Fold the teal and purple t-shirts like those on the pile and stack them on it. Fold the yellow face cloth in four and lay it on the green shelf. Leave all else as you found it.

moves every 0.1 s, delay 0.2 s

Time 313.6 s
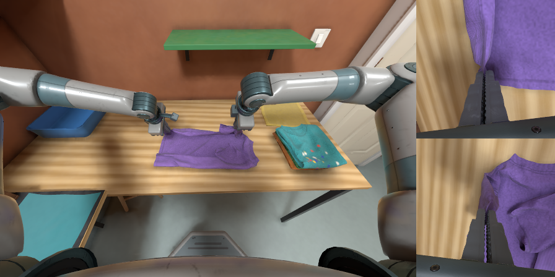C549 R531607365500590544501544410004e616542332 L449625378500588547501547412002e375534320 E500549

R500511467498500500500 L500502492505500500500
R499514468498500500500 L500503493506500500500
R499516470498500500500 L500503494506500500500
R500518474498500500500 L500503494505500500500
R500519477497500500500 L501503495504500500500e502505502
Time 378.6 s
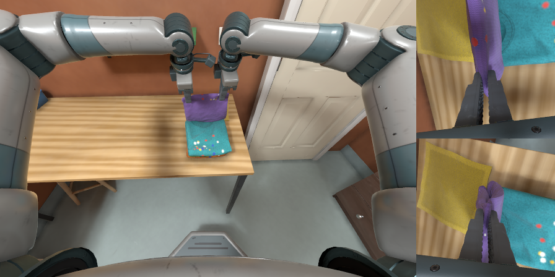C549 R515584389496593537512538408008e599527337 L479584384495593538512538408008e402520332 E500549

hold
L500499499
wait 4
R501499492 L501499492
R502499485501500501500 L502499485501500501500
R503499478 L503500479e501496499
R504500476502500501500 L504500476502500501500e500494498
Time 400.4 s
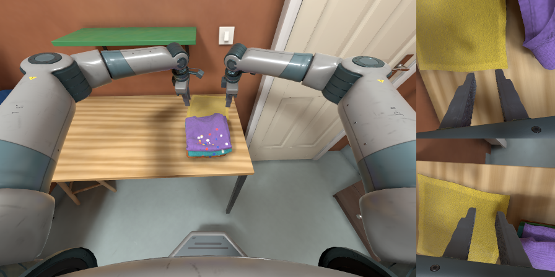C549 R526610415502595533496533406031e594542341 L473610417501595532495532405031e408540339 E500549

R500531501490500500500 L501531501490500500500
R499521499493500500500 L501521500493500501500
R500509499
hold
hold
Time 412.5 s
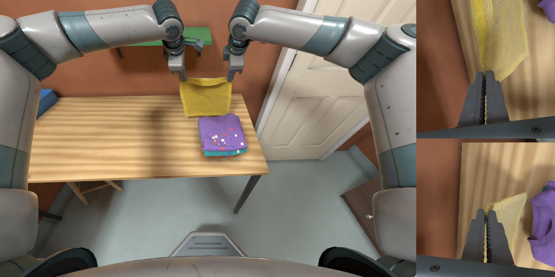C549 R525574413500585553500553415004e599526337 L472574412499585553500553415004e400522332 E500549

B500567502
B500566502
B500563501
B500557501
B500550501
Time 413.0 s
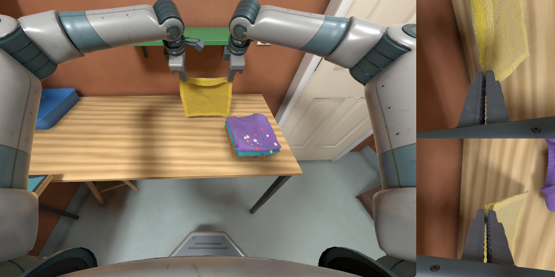C549 R525574413500585553500553415004e600526337 L473574412499585553500553415004e401522333 E500549

B500542501
B500533501
B500522501
B500511501
hold
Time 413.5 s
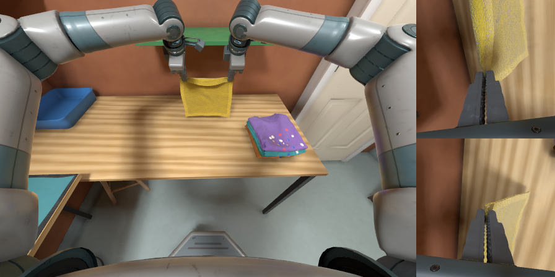C549 R525574413500585553500553415004e601526337 L473574412499585553500553415004e402522333 E500549

hold
hold
hold
hold
hold
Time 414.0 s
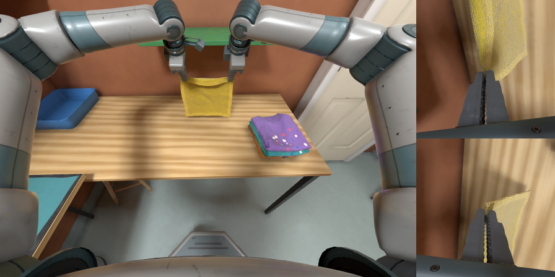C549 R525574413500585553500553415004e599526337 L473574412499585553500553415004e400522333 E500549

hold
hold
hold
hold
hold
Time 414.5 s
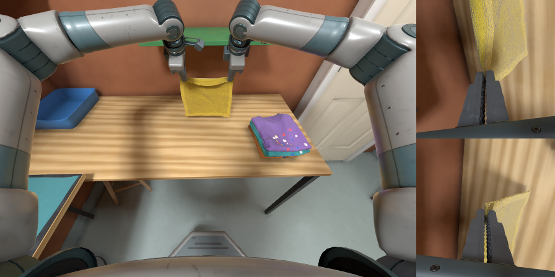C549 R525574413500585553500553415004e600526337 L473574412499585553500553415004e400522333 E500549

hold
hold
R501499491 L500499491500500500500
R501500483499500500500 L500499483499500500500
R501500475 L500500476
R501500472498499500500 L501500473498500499500
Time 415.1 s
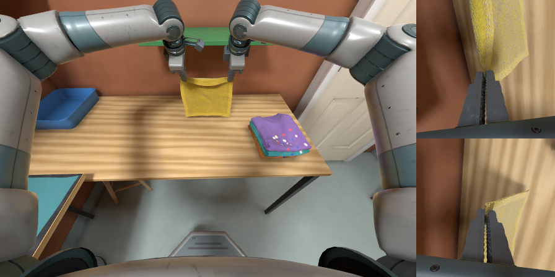C549 R525574412500585553500553415004e600526336 L473574412499585553500553415004e400522332 E500549

R501501470 L501502471497500499500
R501503469497499500500 L501503469
R501505466497500499500 L500505467497500500500
R500506465497500499500 L500506465497500500500e493498496
R499508464497500500500 L500508464497500500500
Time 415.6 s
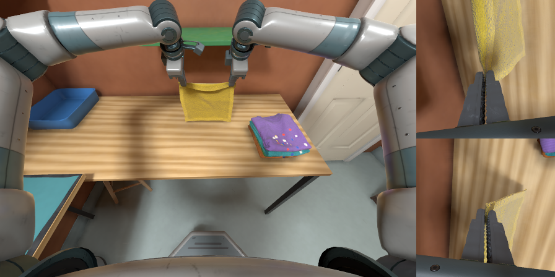C549 R526575400499586550500550414004e605526334 L473575399500586551500551414004e395522330 E500549

R500511464496500500500e507501497 L499511464496499500500
R500516464495500500500 L500515464495499500500
R500519465494500500500 L500519465494500500500
R500523466494500500500 L500523466494500500500
R500525466493500500500 L499525466493500500500
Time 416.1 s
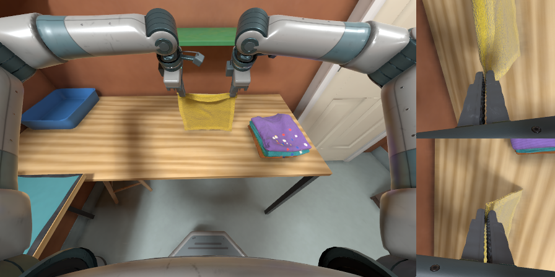C549 R526580386500588547501547412004e608526333 L473580386499588547501547412004e393522329 E500549

R500526467493500500500 L500527467492500500500
R500527468492500500500 L500527468492500500500
R500528469491500500500 L500528469492500500500
R500529470491500500500 L500529470491500500500e498512502
R500529471491500500500 L500529470491500500500
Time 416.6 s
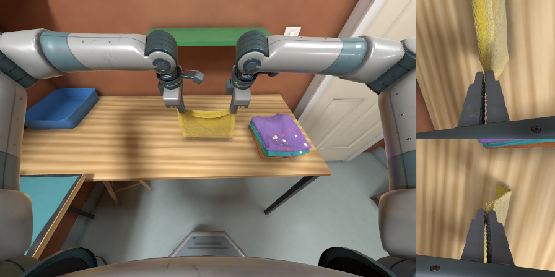C549 R526591372500593538500538407004e610531333 L473591372500593538500538407004e391527329 E500549

R500528471491500500500e500514502 L500528471490500500500
R500528470489500500500e500514502 L500528470489500500500
R500528470489500500500 L500528470488500500500
R499526472488500500500 L500526472488500500500
R499523475489500500500 L500523475489500500500
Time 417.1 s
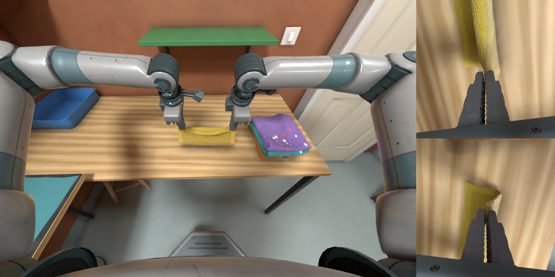C549 R526605358500597523500523403004e611539334 L473605358500597523500523403004e390534330 E500549

R500518479489500500500 L500518479489500500500
R500515483489500500500 L500514483489500500500
R500511487490500500500 L500511487489500500500
R500508490491500500500 L500508490491500500500
R500505494494500500500 L500505493494500500500
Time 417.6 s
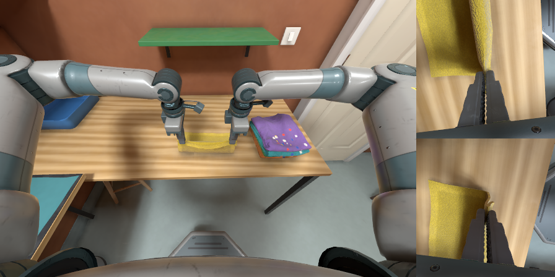C549 R526614349500600508500508400004e610544335 L473614349500600509500509400004e390539331 E500549

hold
hold
hold
R500499504497500500500 L500499505496500500500
R500499510494500500500 L500499512493500500500
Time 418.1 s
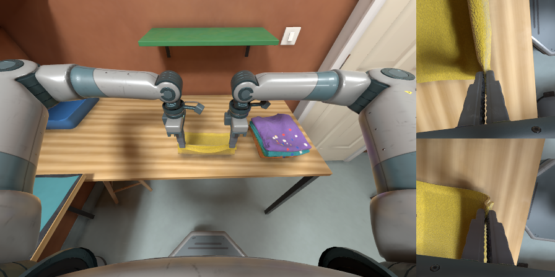C549 R526616347500600500500500400004e610546335 L474616346500600500500500400004e390541331 E500549

R500500516491500500500 L500500518490500500500
R500501519489500500500 L500501520489500500500
R500501521488500500500 L500502521488500500500
R500502521487500500500 L501502522487500500500
R501504522486501500500 L501505523486500500500
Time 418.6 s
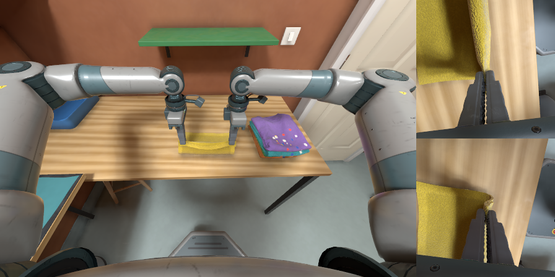C549 R526616352500600490500490400004e608547336 L473616352500599490500490401004e393542333 E500549

R501508523486501500500 L501509525486500500500
R501512524486501500500 L501512525486501500500
R501514523486500500500 L500514524486501500500
R501516522486500500500 L500516523486501500500
R500518521486500500500 L500518522486500500500e541520512
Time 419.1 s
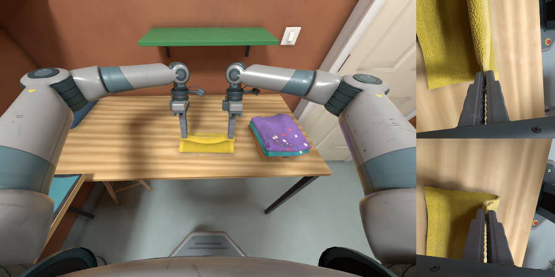C549 R526619362500595469500469405004e600552340 L474619362501595469500469405004e402548337 E500549

R500519519487501499500 L500519520487500500500e543518511
R500520517489501499500 L500520518488501500500e544520508
R500519513490500499500 L500519514490501500500
R500517510492500500500 L500517510492501501500
R500512505495500500500 L500512505495500501500
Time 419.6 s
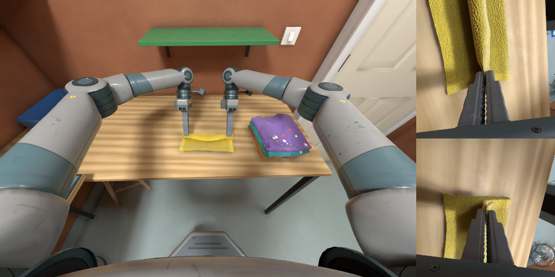C549 R526627371500586449499449414004e585560343 L474628372501586449499449414004e418556342 E500549

hold
R501501499
hold
hold
hold
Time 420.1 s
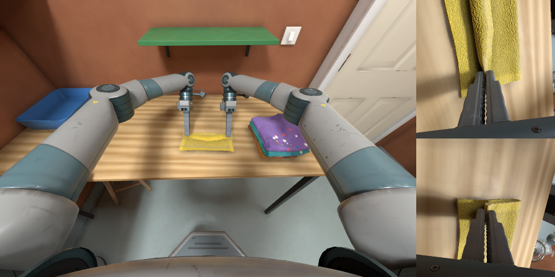C549 R526632374500582443499443418004e576564344 L474632375500582443499443418004e428561343 E500549

R500499499501500500515 L500498499501500500516
R500498499503500500500 L500498499503500500500
R500498499504500500500e505494499 L500497499504500500500
R500497499505500499500 L500497498505500500500
R500498499505500499500 L500498498505500500500
